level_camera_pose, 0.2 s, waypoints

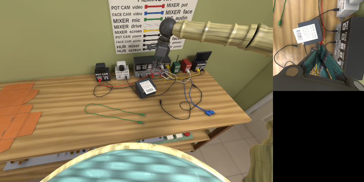R 127 430 609, -13 99 2, 13 0 99, 3. Base. Head 3 48. Camera 635, 0 75 67, 100 0 0
R532608402487599502513500599003 B500500500 E500500

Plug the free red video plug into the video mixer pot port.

R531607402486599502512500599000
